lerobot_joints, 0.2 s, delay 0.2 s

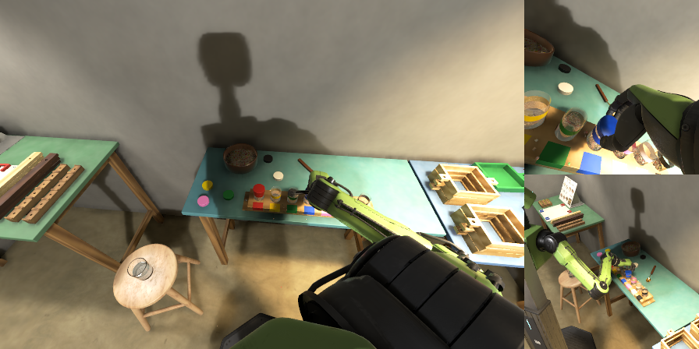R joints -16 47 120 -77 72, 413 -423 94, 14 -13 -98, 68 -71 19, 38, tips 15 19 125, 25 71 126, 7 72 125, -10 43 56. Torso joints 749. Base. Head -30 49. Camera 117 -39 701, 57 -33 -75, -50 -87 0
{"j1.pos": -16.4, "j2.pos": 47.2, "j3.pos": 120.3, "j4.pos": -77.0, "j5.pos": 71.6, "grip.pos": 39, "thumb_x.pos": 15.4, "thumb_y.pos": 18.8, "thumb_z.pos": 124.5, "index_x.pos": 24.5, "index_y.pos": 71.0, "index_z.pos": 125.6, "middle_x.pos": 6.6, "middle_y.pos": 71.8, "middle_z.pos": 125.1, "ring_x.pos": -10.0, "ring_y.pos": 43.2, "ring_z.pos": 56.0, "t1.pos": 749.1, "forward.pos": 0.0, "left.pos": 0.0, "turn_left.pos": 0.0, "pan.pos": -30.1, "tilt.pos": 49.0}

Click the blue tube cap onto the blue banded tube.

{"j1.pos": -10.2, "j2.pos": 42.5, "j3.pos": 118.6, "j4.pos": -87.6, "j5.pos": 71.4, "grip.pos": 24, "thumb_x.pos": 17.7, "thumb_y.pos": 42.9, "thumb_z.pos": 119.3, "index_x.pos": 22.1, "index_y.pos": 59.1, "index_z.pos": 123.1, "middle_x.pos": 6.3, "middle_y.pos": 60.6, "middle_z.pos": 121.7, "ring_x.pos": -10.0, "ring_y.pos": 42.8, "ring_z.pos": 56.0, "t1.pos": 749.1, "forward.pos": 0.0, "left.pos": 0.0, "turn_left.pos": 0.0, "pan.pos": -30.0, "tilt.pos": 49.0}
